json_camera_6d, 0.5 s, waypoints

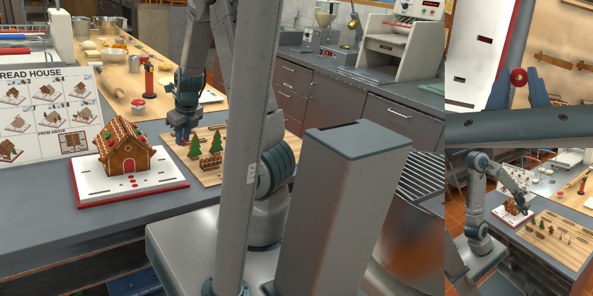R -128 -28 1111, -16 73 66, 68 -41 61, 21. Base. Camera 603, 8 -89 -46
{"arm": {"position": [-0.128, -0.028, 1.111], "rotation": [-0.717, -0.548, 0.430, 0.678, -0.408, 0.612], "gripper": 0.021}, "base": [0.000, 0.000, 0.000]}

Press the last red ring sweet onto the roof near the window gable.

{"arm": {"position": [-0.275, -0.112, 1.050], "rotation": [-0.835, -0.332, 0.438, 0.528, -0.709, 0.468], "gripper": 0.016}, "base": [0.000, 0.000, 0.000]}
